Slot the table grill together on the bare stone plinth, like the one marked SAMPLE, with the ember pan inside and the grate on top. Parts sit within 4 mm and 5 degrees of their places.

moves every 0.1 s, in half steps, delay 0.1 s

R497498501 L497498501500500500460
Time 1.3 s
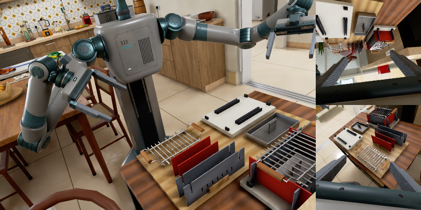C529 R450583413578563494466534412128e349610425 L608582445452553430581496441128e610589559

L493498497497504496460
L485500491496508489460
L473504483493514481460
L464508474490520473460
L455510468487526467467
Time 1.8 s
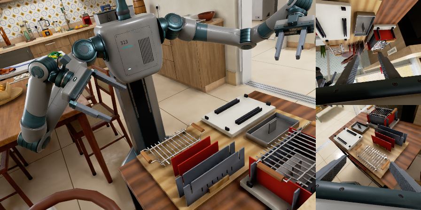C529 R449583413577563494466534412128e349610425 L605583443452555432576487436046e609590556

L449512463484528464500
L446512459485530462500
L446512459485532462500
L446510459485534462500
L445512461485534462500
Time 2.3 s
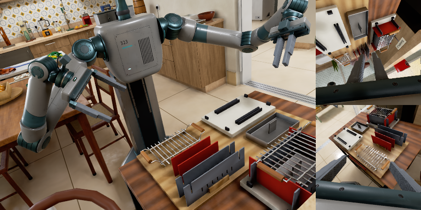C529 R449583413577563494466534412128e349610425 L595586434452560436554463425024e609592546

L443512460482534463500
L445512461484534464500
L446512459484536464500
L446512459484536464500
L446512459484536464500
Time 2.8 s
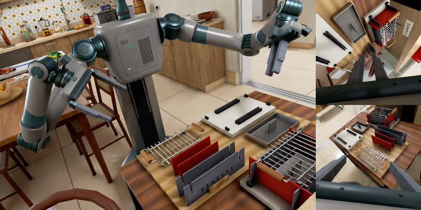C529 R449583413577563494466534412128e349610425 L584589426453565440523444420024e607593535

L445512461485536466500
L446512459485536466500
L445512461485538466500
L448512460485538466500
L445512461485538466500
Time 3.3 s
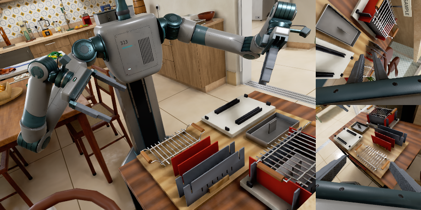C529 R449583413577563494466534412128e349610425 L574591418454570445491435425024e605593526

L446512459487538467500
L446512459486540469500
L446512459486540469500
L447512462486540469500
L447510462486542469500
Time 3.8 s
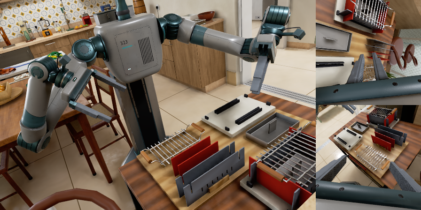C529 R449583413577563494466534412128e349610425 L564594410456575450458434438024e601592514

L447510462485542471500
L448512460487542472500
L446512459487542472500
L448512460487542472500
L447512462487542472500
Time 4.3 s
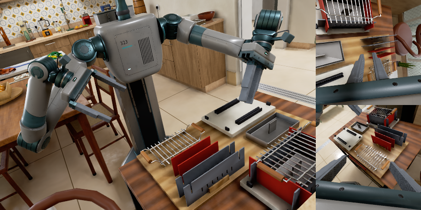C529 R449583413577563494466534412128e349610425 L552597401458579456427442464024e595590500

L447512462486544474500
L447510462486544474500
L448512460488544474500
L448510460487544476500
L448512460487544476500
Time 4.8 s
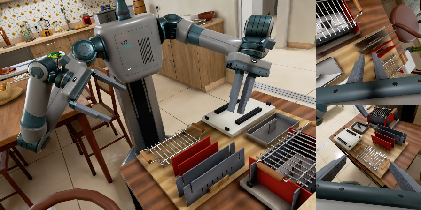C529 R449583413578563494466534412128e349610425 L543600393460583461412453491024e590587491

L447512462487546476500
L447510462489546477500
L447512462489546477500
L448510460489546477500
L448512460488546479500
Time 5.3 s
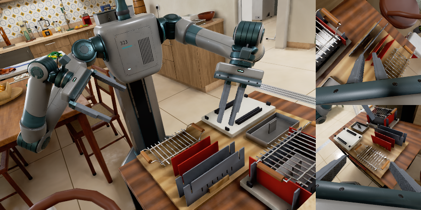C529 R449584413578563494466534412128e349610425 L531603384462587468408470527024e580582478

L448510460488548479500
L449510463489548482500
L449510463489548482500
L449510463489548482500
L451516464489548482500
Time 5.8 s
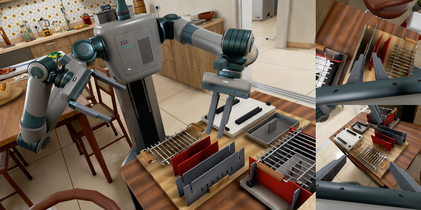C529 R449584413578563494466534412128e349610425 L520606376464590474420485558024e570577468

L455522468491548482500
L464532474491546482500
L475542484492544485500
L486536491493534488500
R503498504 L495524497
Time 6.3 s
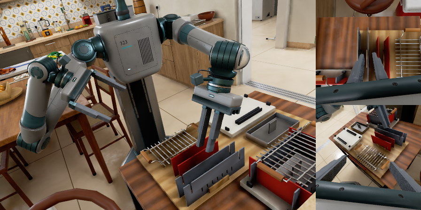C529 R449584413578563494466534412128e349610425 L513612370467592480441497581024e561575462

hold
hold
hold
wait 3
L500494504
hold
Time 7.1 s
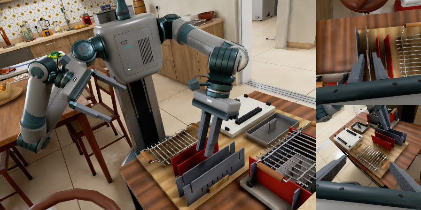C529 R449584413578563494466534412128e349610425 L513614370468592480444498583024e561575461

hold
hold
L503500504500502500500
L503508504498506499500
L503516504497510496500
L500516504
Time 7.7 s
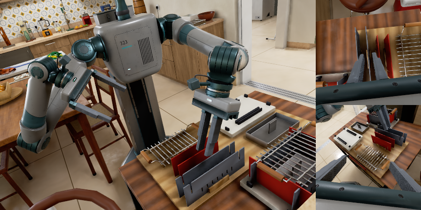C529 R449584413578563494466534412128e349610425 L513614370467592480446499584024e561576462

L500510504499506497500
hold
hold
L501498503
hold
L501504503
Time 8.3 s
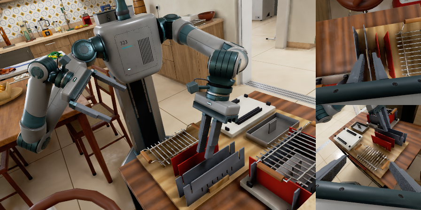C529 R449584413578563494466534412128e349610425 L513616370468593481448500586024e561576462

L502518501
L502536501
L502554501
L502556501
L502550501
